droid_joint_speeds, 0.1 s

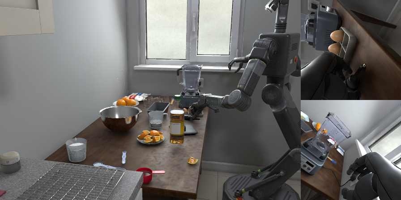R joints -18 51 16 139 43 -51 7, 385 -290 298, 46 4 -89, 81 39 44, 31, tips 15 23 124, 21 70 126, 4 70 125, -13 71 121, -27 72 109. L joints 5 36 -32 95 32 -32 -47, 451 220 20, 51 24 -82, -43 90 0, 27, tips 15 -18 124, 15 -76 125, 6 -44 75, -10 -40 66, -21 -39 60. Torso joints 391. Base. Camera -473 1813 653, 61 -75 -26, -78 -63 -1

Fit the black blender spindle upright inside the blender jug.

[0.00, 0.00, 0.00, 0.00, 0.00, 0.00, 0.00, 0.68, 0.000, 0.000, 0.000, 0.000, 0.000, 0.000, 0.000, 0.000, 0.000, 0.000, 0.000, 0.000, 0.000, 0.000, 0.000, 0.00, 0.00, 0.00, 0.00, 0.00, 0.00, 0.00, 0.79, 0.000, -0.010, 0.000, 0.000, 0.015, 0.000, 0.000, 0.000, 0.000, 0.000, 0.000, 0.000, 0.000, 0.000, 0.000, 0.000, 0.000, 0.000, 0.00]
